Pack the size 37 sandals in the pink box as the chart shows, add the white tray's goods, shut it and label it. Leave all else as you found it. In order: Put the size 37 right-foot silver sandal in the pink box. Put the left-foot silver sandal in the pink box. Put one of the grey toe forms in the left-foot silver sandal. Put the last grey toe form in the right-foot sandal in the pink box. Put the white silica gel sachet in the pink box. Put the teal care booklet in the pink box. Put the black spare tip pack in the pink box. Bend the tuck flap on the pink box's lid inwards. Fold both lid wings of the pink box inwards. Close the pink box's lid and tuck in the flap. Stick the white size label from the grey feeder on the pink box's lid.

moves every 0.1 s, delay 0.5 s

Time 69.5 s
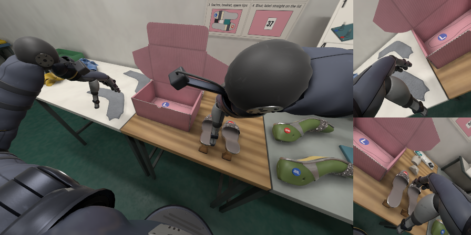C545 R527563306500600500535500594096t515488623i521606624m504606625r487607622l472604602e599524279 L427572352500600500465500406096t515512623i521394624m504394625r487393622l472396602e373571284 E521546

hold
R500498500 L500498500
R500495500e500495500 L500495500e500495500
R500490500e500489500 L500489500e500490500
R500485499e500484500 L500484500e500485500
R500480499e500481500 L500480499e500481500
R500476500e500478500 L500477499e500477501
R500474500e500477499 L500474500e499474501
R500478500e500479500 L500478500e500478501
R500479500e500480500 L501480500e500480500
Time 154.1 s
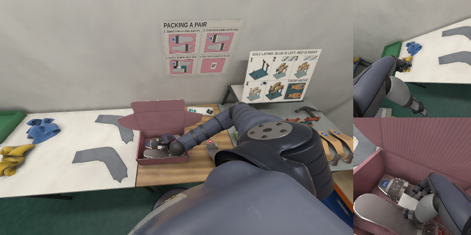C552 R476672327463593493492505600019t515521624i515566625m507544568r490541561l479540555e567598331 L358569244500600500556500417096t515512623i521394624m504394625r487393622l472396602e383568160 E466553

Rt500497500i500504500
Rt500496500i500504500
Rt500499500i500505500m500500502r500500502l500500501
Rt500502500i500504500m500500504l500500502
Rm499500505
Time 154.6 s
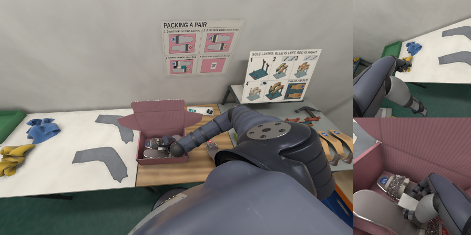C552 R477675327463593493492505600021t515520624i515567626m507544568r490541561l479540555e566599331 L358569244500600500556500417096t515512623i521394624m504394625r487393622l472396602e383568160 E466553

Rr500500502l500500502
Rm500500502l500500502
Rr500500502
hold
R500497500r500499501l501499501
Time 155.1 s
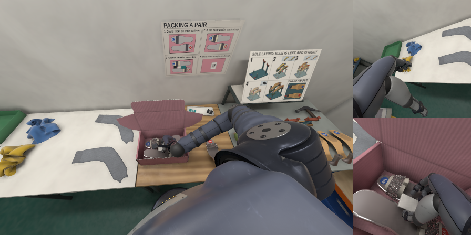C552 R477675327463593493492505600026t515519624i515574626m507544572r490541563l478540557e566599331 L358569244500600500556500417096t515512623i521394624m504394625r487393622l472396602e383568160 E466553

R500481500
R501464500e506485509
R507456501500501500500e511479510
R517457502500502499500t500499500e518478507
R533470504501504497500m500500501e528478501
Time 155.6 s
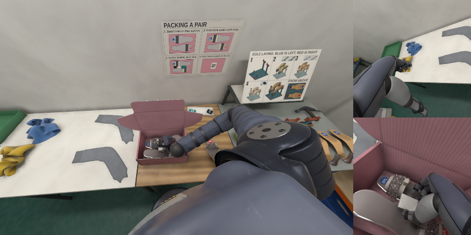C552 R477675327463593493492505600025t515519624i515575626m507544574r490541565l478540559e566599331 L358569244500600500556500417096t515512623i521394624m504394625r487393622l472396602e383568160 E466553

R547485505501506496500i500501500r500500501e536477495
R554493505500507496500e541474491
R555495506500507496500t500499500i500501500e540472488
R555495506501507496500e538470486
R554495506501507496500t500499500i500501500
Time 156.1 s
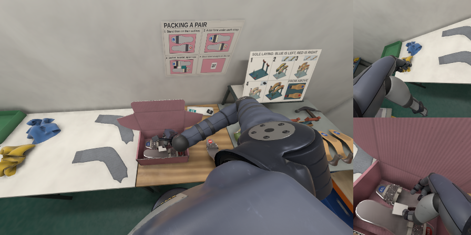C552 R487654328465594496497504600026t515519624i515575626m507544574r490540566l479539559e575589334 L359570244500600500556500417096t515512623i521394624m504394625r487393622l472396602e383568160 E466553

R553496508501507496500t500499500
R553496511500507496500t500498500i500502500
R551495518500506497500
R546496526501505497500t500498500i500502500
R538497537t500498500
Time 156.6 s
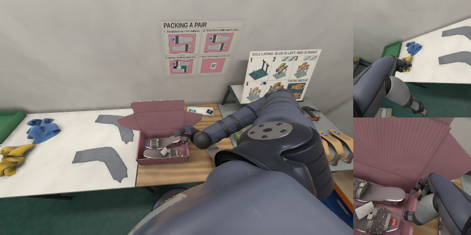C553 R514652331471596500509502600027t515518624i515576626m507544574r491540566l479539559e596573327 L358570244500600500556500417096t515512623i521394624m504394625r487393622l472396602e383568160 E466553

R529499545500502499500t500498500i500502500
R518503551
R508508553500501499500t500499500
R500513553
R494516552500501499500
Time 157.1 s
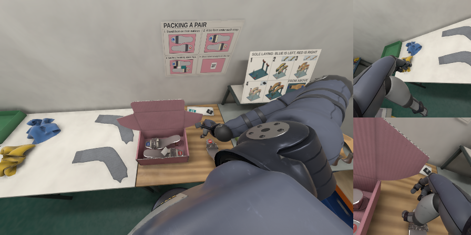C552 R540650344477597504519501598031t515516624i515578626m507544574r491540566l479539559e610553317 L358570244500600500556500417096t515512623i521394624m504394625r487393622l472396602e383568160 E466553

R490518551501502499500
R487518550501502499500
R486520549500502499500e472525523
R485520549501502499500
R484521549
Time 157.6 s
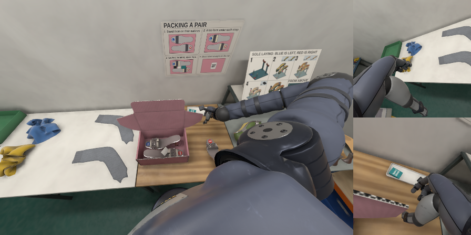C552 R544655372478597504521501598033t515514624i515579626m507544574r491540566l479539559e607557320 L358570244500600500556500417096t515512623i521394624m504394625r487393622l472396602e383568160 E466553

R483524546500501499500
R480531538500501499500
R479535528501501499500
R486524514
hold
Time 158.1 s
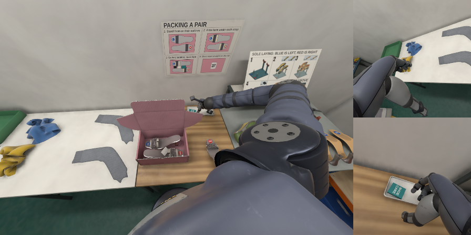C553 R537666399479598505524500597033t515514624i515579626m507544574r491540566l479539559e591571332 L358569244500600500556500417096t515512623i521394624m504394625r487393622l472396602e383568160 E466553

hold
R501500499
hold
hold
hold
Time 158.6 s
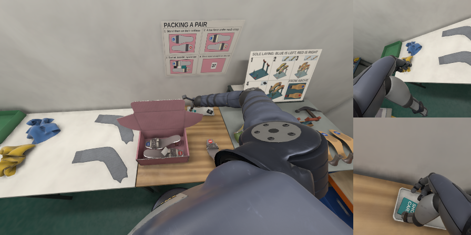C553 R529678412480598505525500597033t515514624i515579626m507544574r491540566l479539559e575582337 L359570244500600500556500417096t515512623i521394624m504394625r487393622l472396602e383568160 E466553

R500500499
R500504499
R500512500
R498515500e489507501
R499511500
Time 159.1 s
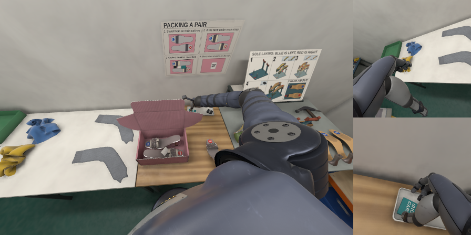C553 R529678412480598505525500597033t515514624i515579626m507544574r491540566l479539559e575583337 L358569244500600500556500417096t515512623i521394624m504394625r487393622l472396602e383568160 E466553

R500505501
R501503502
R501502503t500503500i500497500m500500499r500500499
R501504502t501507500i501494500m500500497r500500497l500500498
R501504502l500500497
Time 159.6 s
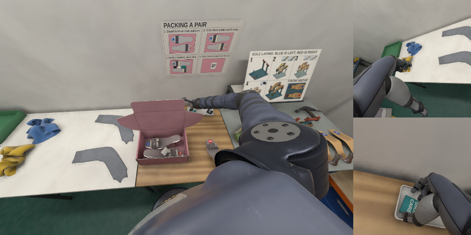C553 R528683412480598505525500597033t515514624i515579626m507544574r491540566l479539559e571585337 L358570244500600500556500417096t515512623i521394624m504394625r487393622l472396602e383568160 E466553

R500503501t500499500i500501500m500500501r500500501l500500501
Rl500500502
Ri499503500
hold
R501499500t500495500i500503500
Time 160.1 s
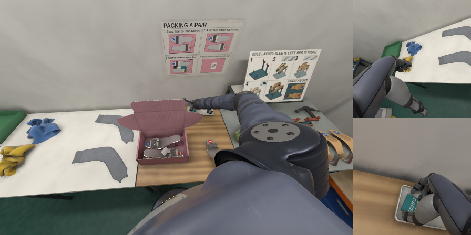C552 R529685413480598505525500597027t515518624i516575626m507544572r491540564l479539558e570587337 L358570244500600500556500417096t515512623i521394624m504394625r487393622l472396602e383568160 E466553

R502498500
R505498499500501500500t500497500
R509498498500504500500t500500501
R509500498500504500500t500501500
R504503500500502500500
R501503500
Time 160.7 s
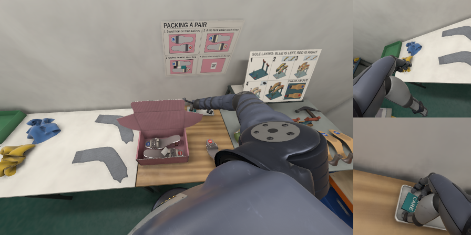C553 R529685413480598505525500597035t515512624i515580626m507544574r491540566l479539560e570587337 L358570244500600500556500417096t515512623i521394624m504394625r487393622l472396602e383568160 E466553

hold
R500501500
Rt500504500i500496500
Rt500505500i500495500
Ri500495500
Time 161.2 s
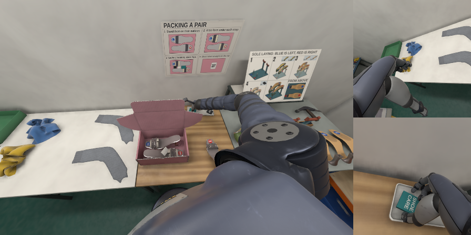C552 R532685413480598506529500596034t515513624i515580626m507544574r491540566l479539560e571587337 L358570244500600500556500417096t515512623i521394624m504394625r487393622l472396602e383568160 E466553

Rt500504500i500495500
Rt500504500i500494500
hold
Rt500502500i500497500
R500500500t500507499i501493498m500500497r500500498l500500498
R500494499r500500497l501500497
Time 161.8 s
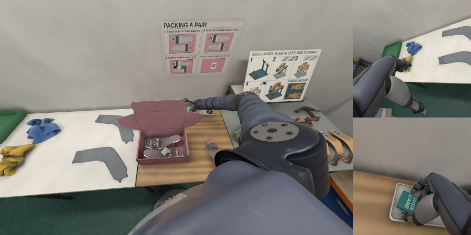C552 R532685413480598506529500596028t515517624i515576626m507544574r491540566l479539560e571587337 L358570244500600500556500417096t515512623i521394624m504394625r487393622l472396602e383568160 E466553

R503485498t500509499i501492499m500500497
R513473489m500500497r500500497l501500497
R522467481
R518477485m500500497r500500497l500500498
R507491494t500505499i500495499m500500497r499500497l500500498
Rt500500501i499500501m499500506r499501505l500500505
Rt500501501i499498501l500500505
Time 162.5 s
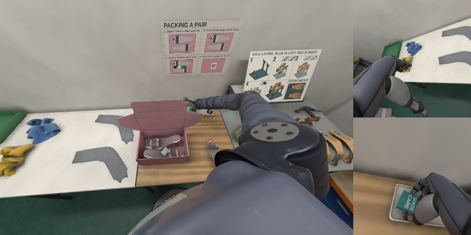C553 R533681411480598506529500596026t515518624i515573625m507544571r491540563l479539557e578582336 L359570244500600500556500417096t515512623i521394624m504394625r487393622l472396602e383568160 E466553

Rt500501501m500500506
Rt500504500i500495500
R501500499t500505500i501494500
R501500499t500505500i501494500
Rt500504500i501494500
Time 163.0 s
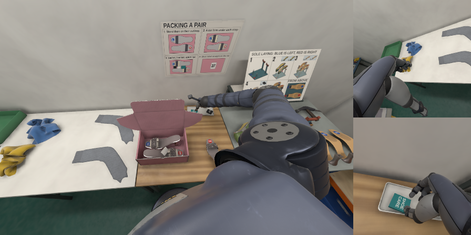C552 R539673407480598506529500596013t515527624i516565625m506543571r490540563l479539557e585577334 L358570244500600500556500417096t515512623i521394624m504394625r487393622l472396602e383568160 E466553

Rt499504500i500494500
Rt499504500i500494500
Rt500504500i501495499
R500500500499496499500t501500500i499505499
R499501501497489496500t500499500
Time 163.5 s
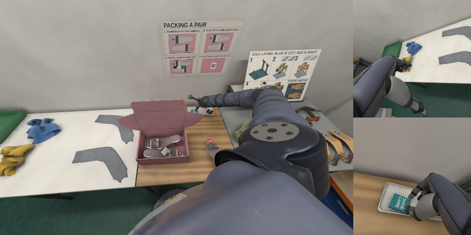C552 R539673407480598506529500596003t516533624i516558626m506544574r490541566l479539559e585577334 L358570244500600500556500417096t515512623i521394624m504394625r487393622l472396602e383568160 E466553

R498501502495484494500t500494500i499511500e493493508
R496502502495483493500i499507500
R497501503495483493500t500493500i499508500
R497502502495483494500t500494500
R497501501495482494500t500493500i500507500
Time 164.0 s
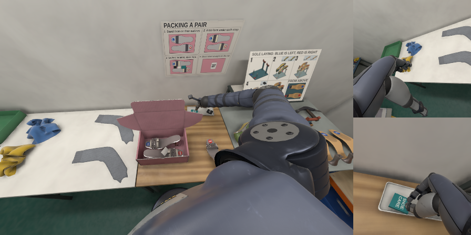C552 R539673407481598504525501597000t515536624i516554625m506544574r490541566l479539559e585576334 L358570244500600500556500417096t515512623i521394624m504394625r487393622l472396602e383568160 E466553

R497502501495482493500t500494500i500506500
R497502501495482493500t500493500i500507500
R497502501495482494500t500493500i500506500
R497501501497482495500t500493500i500507500
R497502500498481496500t500494500i500506500
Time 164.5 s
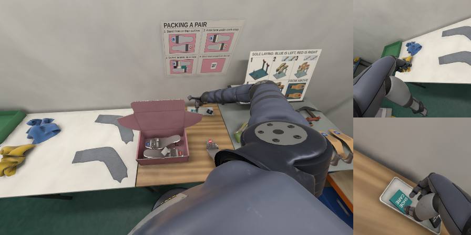C552 R538674407495599490494509599013t515527624i515566625m507544574r490541566l479539559e580573338 L358569244500600500556500417096t515512623i521394624m504394625r487393622l472396602e383568160 E466553

R499502499500481497500t500494500i500506500
R499502499502481498500
R499502499504481500500t500496500i500504500
R499502499505481501500
R500502499506481502500t500497500i500503500
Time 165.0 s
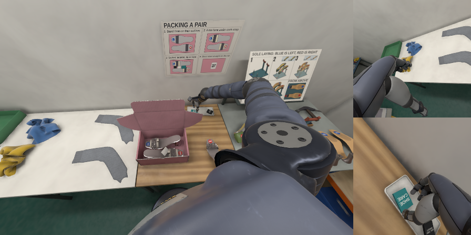C553 R536675408511598484459519589029t515516624i515578625m506544574r490541566l479539559e575574341 L358569244500600500556500417096t515512623i521394624m504394625r487393622l472396602e383568160 E466553

R500501499506481502500
R500501499506481502500t501497500i500503500
R500502499506482502500
R500502499506482502500t500497500i500503500
R500502499505481502500
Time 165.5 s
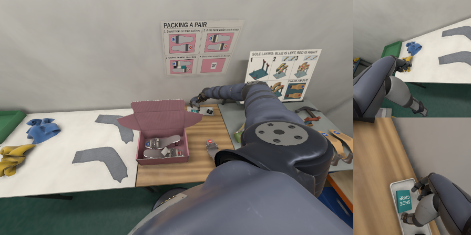C552 R536676408516599494433515573037t515511624i515583625m506544574r490541566l479539559e577578338 L358569244500600500556500417096t515512623i521394624m504394625r487393622l472396602e383568160 E466553

R500502500505481502500t500497500i500502500
R499502499506481502500
R500502499505485502500i500501500
hold
hold
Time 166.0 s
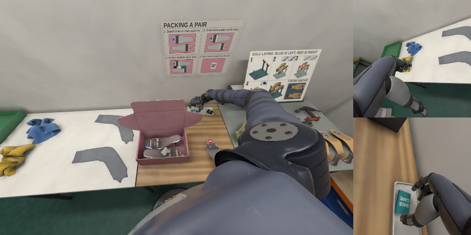C552 R536677408511599510412505547043t515508624i515587625m506544574r490541566l479539559e579584334 L358569244500600500556500417096t515512623i521394624m504394625r487393622l472396602e383568160 E466553

hold
R501510500
R501518499
R500518499
R500512500
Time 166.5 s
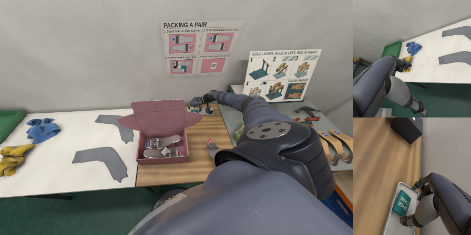C552 R535678408504598519403500525046t515505624i515588625m506544574r490541566l479539559e578588333 L358569244500600500556500417096t515512623i521394624m504394625r487393622l472396602e383568160 E466553

hold
R500501500
hold
Rt500504500i500494500
Rt500505500
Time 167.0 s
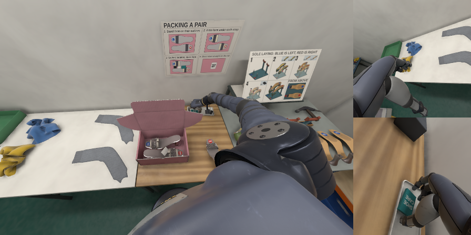C553 R536685407504598518403500525046t515505624i515588625m506544574r490541566l479539559e572593332 L358569244500600500556500417096t515512623i521394624m504394625r487393622l472396602e383568160 E466553

Ri500494500
Rt500504500i500494500
Rt500504500i500495500
Rt500499500i500499500
Rt500503500i500496500m500500499r500500499
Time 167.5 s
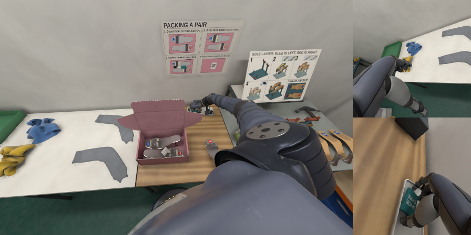C552 R535685408505598518403500525041t515508624i515584625m506544574r490541566l479539559e572594332 L358569244500600500556500417096t515512623i521394624m504394625r487393622l472396602e383568160 E466553

Rt500508500i501492500m500500497r500500497l500500498
Rt500509500l501500497
Rt501510499i501491499m500500497r500500497
Rm500500497r500500497l501501497
Rm500500497
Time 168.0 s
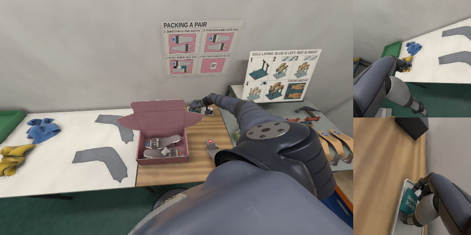C552 R536685408505598519403500525038t515509624i515580625m506544574r490541566l479539559e572594332 L358569244500600500556500417096t515512623i521394624m504394625r487393622l472396602e383568160 E466553

Rm500500497r500500497l500500498
R500499500m500500497r500501497l500500498e501496502
R500492500e508491502
R503484498m500500497r500501497l500501498e518485500
R514474488
R523467480
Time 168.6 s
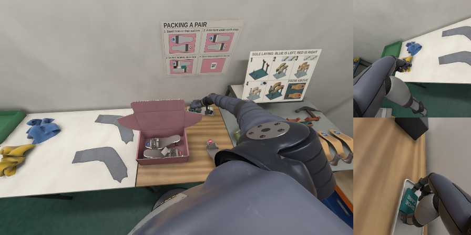C552 R536685408505598519403500525036t516511624i515579625m507544569r490540561l479540555e572594332 L358569244500600500556500417096t515512623i521394624m504394625r487393622l472396602e383568160 E466553

R518477484m500501498r500501499l500501499
hold
R499500500
hold
hold
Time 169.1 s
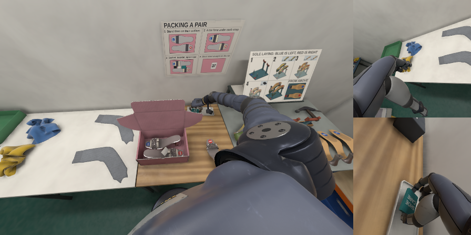C553 R541675403505598519403500525036t516511624i515579625m507544565r490541557l478541552e587583330 L358570244500600500556500417096t515512623i521394624m504394625r487393622l472396602e383568160 E466553

hold
R509491489495506498500
R517484479491511496500
R521481475489513495500
R519482472488513495500
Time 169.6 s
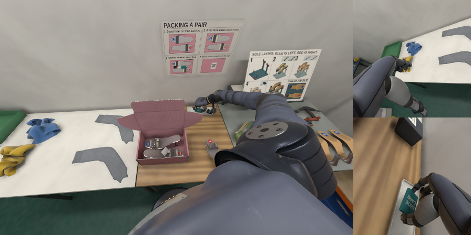C553 R542673402505598518403500525037t516511624i515579625m507545563r490542557l478542551e589581329 L359570244500600500556500417096t515512623i521394624m504394625r487393622l472396602e384568160 E466553

R517480467489514495500
R514480461490514496500
R509480456492512496500
R505480453493510496500
R501481452495509497500
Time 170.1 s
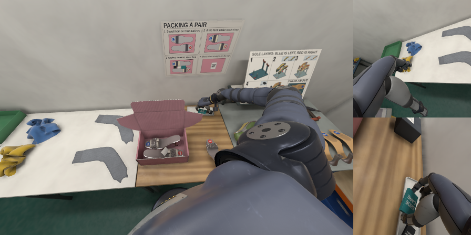C552 R550666391513599502410511541037t516511624i515579625m507545563r490542557l478542551e598568327 L358570244500600500556500417096t515512623i521394624m504394625r487393622l472396602e383568160 E466553

R498483452496508498500
R496483451497507498500
R495483451498507497500
R492484452498507497500
R488485453498508497500e508489486
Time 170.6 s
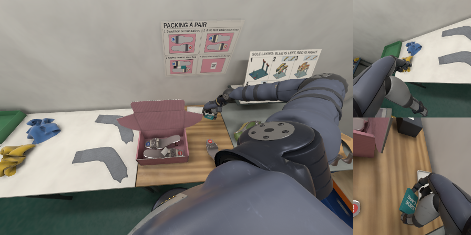C552 R555656369519597486420523556037t516511624i515579625m507545563r490542557l478542551e609552318 L358570244500600500556500417096t515512623i521394624m504394625r487393622l472396602e383568160 E466553

R479487458499511496500
R467489466502513496500
R457494477504514496500
R451497489505515496500
R448500498506515496500
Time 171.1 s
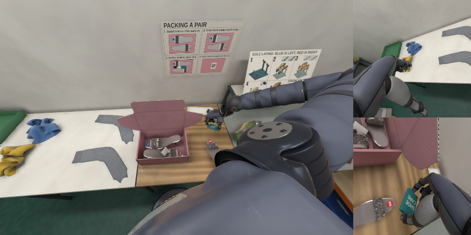C552 R552647342522596480430529565037t516511624i515579625m507545563r490542557l478542551e615541309 L358570244500600500556500417096t515512623i521394624m504394625r487393622l472396602e383568160 E466553

R447503502507514496500
R447505502508514495500
R448507501508513493500
R449509500509512492500e422548526
R449512499511511491500e418542517
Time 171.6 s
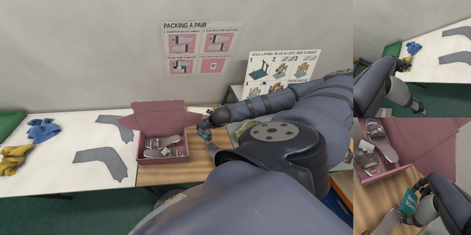C552 R531643329523595480451529582037t516511624i515579625m507545563r490542557l478542551e604559323 L358570244500600500556500417096t515512623i521394624m504394625r487393622l472396602e383569160 E466553

R451514499512510489500e418536507
R454517498511509489500e422529499
R459523498510508490500e429517496
R466531498508506492500e439509493
R480541500505504496500e463510490
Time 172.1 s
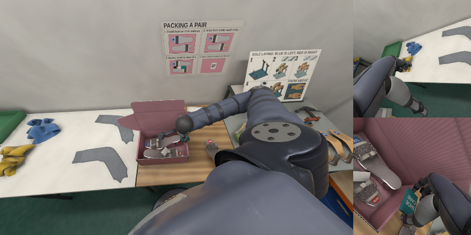C553 R503646330530595489475519595037t516511624i515579625m507545563r490542557l478542551e566586339 L358570244500600500556500417096t515512623i521394624m504394625r487393622l472396602e383568160 E466553

R494545500e485515488
R501530499500500500500
R502510500
R501501500
hold
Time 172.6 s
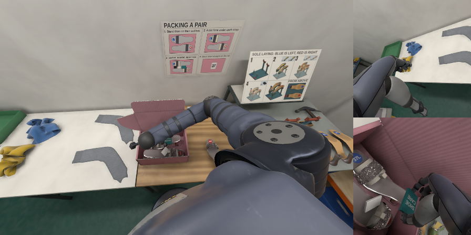C552 R482659330546589500492504600037t516511624i515579625m507545563r490542557l478542551e532596336 L359570244500600500556500417096t515512623i521394624m504394625r487393622l472396602e384568160 E466553

hold
hold
hold
R500500501
hold
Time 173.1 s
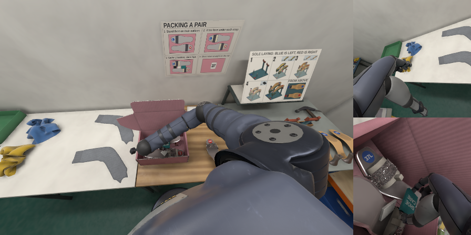C552 R481669330546589500493503600037t516511624i515579625m507545563r490542557l478542551e531598334 L358569244500600500556500417096t515512623i521394624m504394625r487393622l472396602e383568160 E466553

hold
hold
R500505500
R500509500
R501511500
